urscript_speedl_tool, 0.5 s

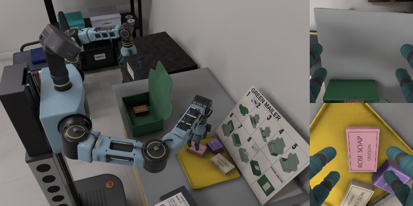R 176 956 818, 0 100 0, 51 0 86, 61, tips 19 -38 131, 19 38 131, -19 38 131, -19 -38 131. L -156 879 1324, 2 100 2, 94 -3 33, 95, tips 18 56 131, 19 -56 131, -19 -56 131, -19 56 131. Base. Camera 1815, -1 66 75, 100 2 0

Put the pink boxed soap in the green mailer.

speedl(in_tool([-0.001, 0.002, 0.053, -0.01, -0.01, 0.02]), a=5) # right
rq_move(90) # right
set_thumb([0.000, -0.012, 0.000]) # right
set_index([0.000, 0.011, 0.000]) # right
set_middle([0.000, 0.011, 0.000]) # right
set_ring([0.000, -0.011, 0.000]) # right
speedl(in_tool([0.000, 0.000, 0.000, 0.00, 0.00, 0.00]), a=5) # left
rq_move(37) # left
set_thumb([0.000, 0.000, 0.000]) # left
set_index([0.000, 0.000, 0.000]) # left
set_middle([0.000, 0.000, 0.000]) # left
set_ring([0.000, 0.000, 0.000]) # left
set_base([0.000, 0.000, 0.000])
